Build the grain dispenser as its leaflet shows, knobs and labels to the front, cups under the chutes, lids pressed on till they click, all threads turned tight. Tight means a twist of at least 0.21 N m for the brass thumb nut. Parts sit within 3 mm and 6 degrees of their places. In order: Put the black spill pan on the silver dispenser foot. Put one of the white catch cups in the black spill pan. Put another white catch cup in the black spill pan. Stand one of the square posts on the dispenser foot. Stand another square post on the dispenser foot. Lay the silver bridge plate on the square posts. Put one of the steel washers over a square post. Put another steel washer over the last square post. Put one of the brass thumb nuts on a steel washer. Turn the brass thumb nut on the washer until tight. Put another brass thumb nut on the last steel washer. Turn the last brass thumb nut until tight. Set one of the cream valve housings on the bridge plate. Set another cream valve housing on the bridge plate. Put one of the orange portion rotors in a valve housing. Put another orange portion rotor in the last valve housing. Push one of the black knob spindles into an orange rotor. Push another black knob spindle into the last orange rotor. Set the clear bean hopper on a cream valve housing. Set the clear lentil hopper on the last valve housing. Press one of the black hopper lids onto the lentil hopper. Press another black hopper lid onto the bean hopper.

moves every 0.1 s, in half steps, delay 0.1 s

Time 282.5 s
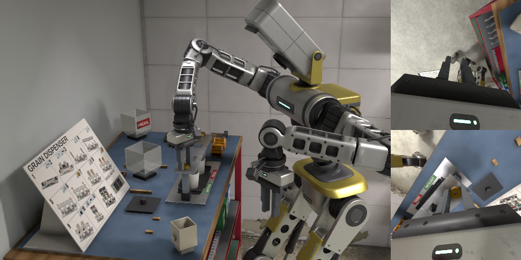C521 R488678633500600500426500432026e502595698 L544667535500600500443500582024e613624518

hold
hold
R500502500500502500511
R500502500500500500500
hold
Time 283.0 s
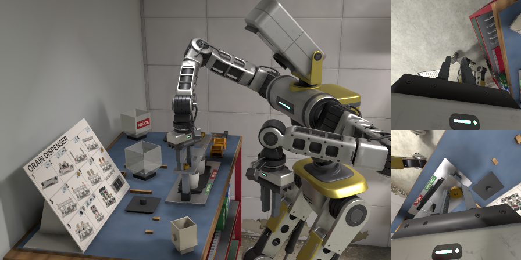C521 R488678633500600500426500433037e502595698 L544667535500600500443500582024e613624518

R500498500
R498484501
R495470504500498500500
R484464513503492503500
R470466522504488505537
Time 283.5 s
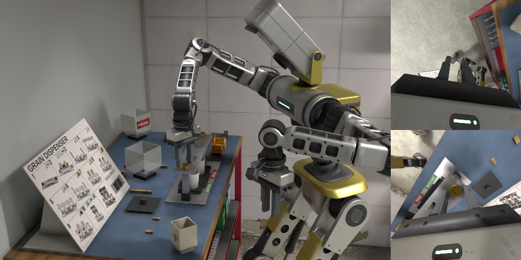C521 R488675633500600500426500433037e503594699 L544667535500600500443500582024e613624518

R458476529504486505500
R448490537507482506500
R436502546507478508500e498504518
R424506553508474510500
R412506562507470512500
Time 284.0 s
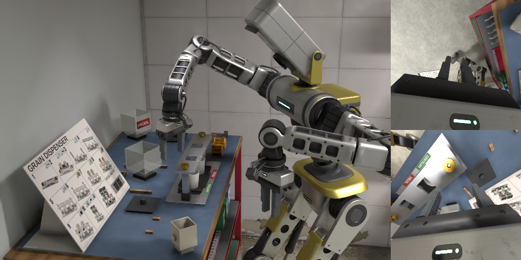C521 R473670644493600505440500420074e503594705 L544667535500600500443500582024e613624518

R406508567508466514500e491528538
R400508569508464516500e490536540
R400508569506464517500
R402508568506464517500
R401506566505466518500
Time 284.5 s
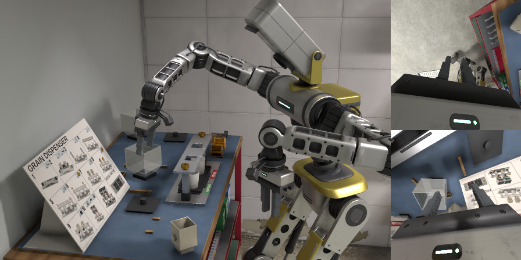C521 R450672661479598507465500406074e502601714 L544667535500600500443500582024e613624518

R400506564502466516500
R401508566502464516500
R400510564501464519500
R402512562498466518500
R414512555499470515500
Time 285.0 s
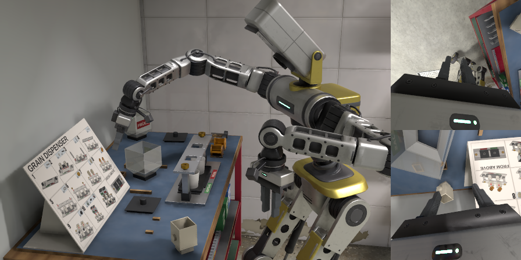C521 R423674680463593501498500400074e501610721 L544667535500600500443500582024e613624518

R426512546499474513500
R442510533498478511500
R454510526497482510500
R461514521497486508500
R465522520498488507500
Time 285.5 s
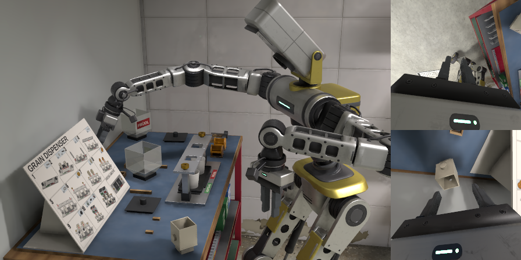C521 R404678693454588489523500403074e498622718 L544667535500600500443500582024e613624518

R475528514500492504500
R488528507499496503500
R494516502
R498506501501500502500
hold
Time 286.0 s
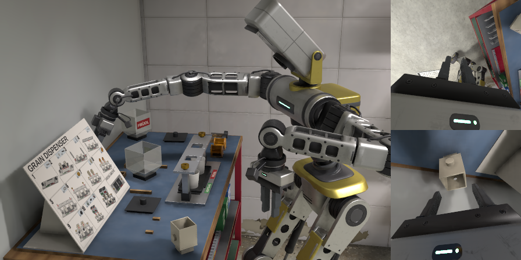C521 R399683696452587486528500404074e496628714 L544667535500600500443500582024e613624518

hold
R500508500
R497518499
R497532499
R499538498
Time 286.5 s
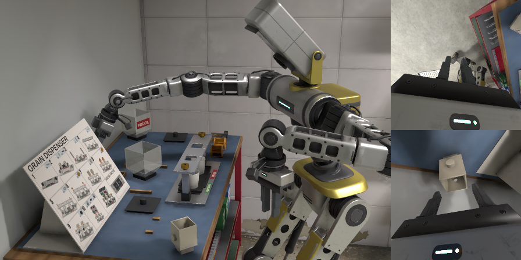C521 R399686696452587486528500404074e496629713 L544667535500600500443500582024e613624518

R500534500
R500522500
R500512500
hold
hold
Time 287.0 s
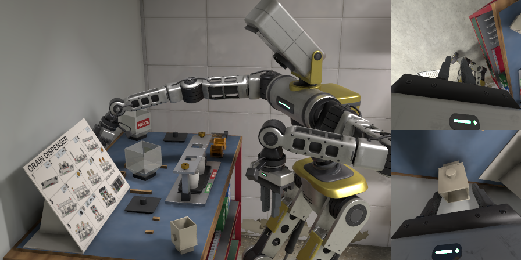C521 R399693695452587486528500404074e496633711 L544667535500600500443500582024e613624518

R500500500500500500460
R500500500500500500460
R500500500500500500460
R500500500500500500490
R500500500500500500490
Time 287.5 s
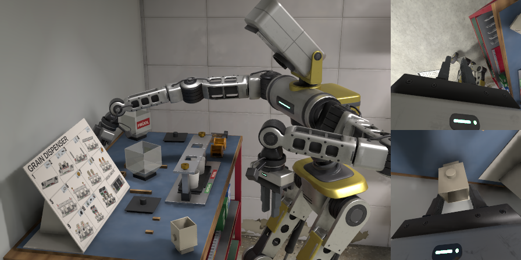C521 R399693695452587486528500404055e496633711 L544667535500600500443500582024e613624518

R500500500500500500490
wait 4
R502484499500498500500
R506468498500496500500
R516452498500488500500
R530444495500478500500
R540440493500468500500
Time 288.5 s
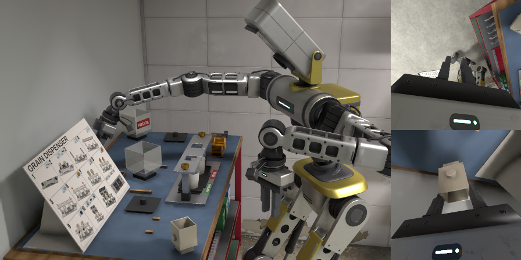C521 R401685695453587483534501406055e497629716 L544667535500600500443500582024e613624518

R550442489497462499500
R561436487497454499500
R576428486499444498500e531464559
R590426484499432498500
R600434483500426500500
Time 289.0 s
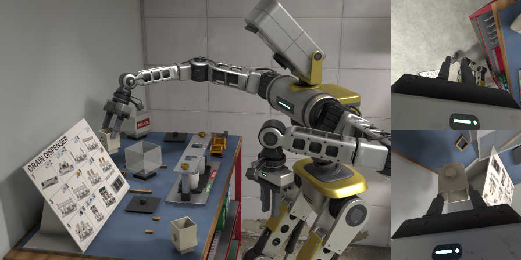C521 R418667692464587465571500429055e505619734 L544667535500600500443500582024e613624518

R609446483500420500500
R616458483499414498500
R620472484499410498500
R625484486499408498500
R626492488499408498500
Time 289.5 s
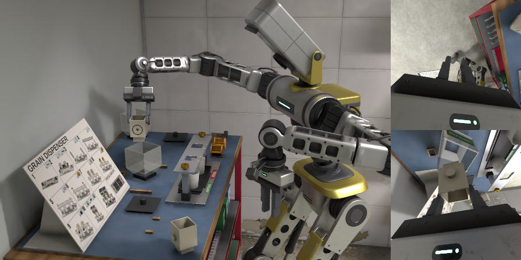C521 R449656687499587450600501500055e513617746 L544667535500600500443500582024e613624518

R625496490499408498500e508498510
R624498493501408497500
R620496494501412497500
R601498495499424498500
R583498498499436498500
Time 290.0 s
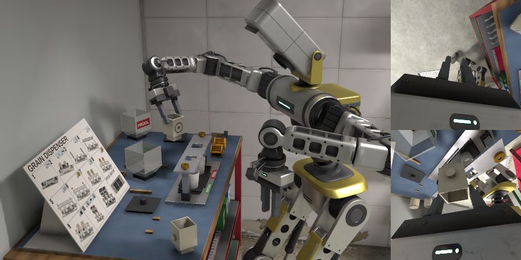C521 R484655684538587469563501578055e516618749 L544667535500600500443500582024e613624518

R566500498499448498500
R552502497499458498500
R545508500501464497500
R540514499500468500500e499494498
R530520499500478500500e500498500
